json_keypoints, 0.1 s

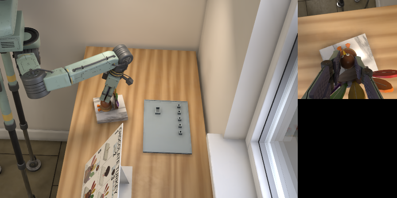R 566 -222 102, -29 7 -96, 30 96 -2, 29. Base. Camera 467 -1567 1377, 16 70 -69, 98 -17 5
{"arm": {"points": [600.6, -231.1, 216.4, 559.1, -245.7, 102.1, 573.6, -198.9, 101.4]}, "base": [0.0, 0.0, 0.000]}

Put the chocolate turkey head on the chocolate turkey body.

{"arm": {"points": [600.2, -231.3, 212.8, 559.2, -244.1, 98.5, 572.7, -200.8, 97.8]}}
